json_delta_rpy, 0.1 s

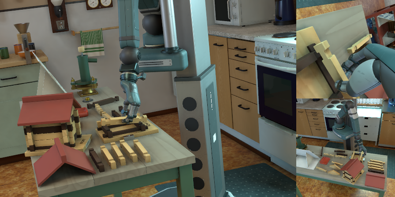R 69 436 74, 47 11 -87, -68 68 -28, 12, tips 16 33 124, 23 61 125, 7 59 125. Base. Camera -647 1902 550, 37 -89 -24, -93 -36 -11

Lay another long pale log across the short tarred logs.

{"arm": {"position": {"x": 0.3, "y": -0.3, "z": -0.6}, "rotation": {"roll": 0.2, "pitch": 0.2, "yaw": 0.2}, "grip": 0.00}}
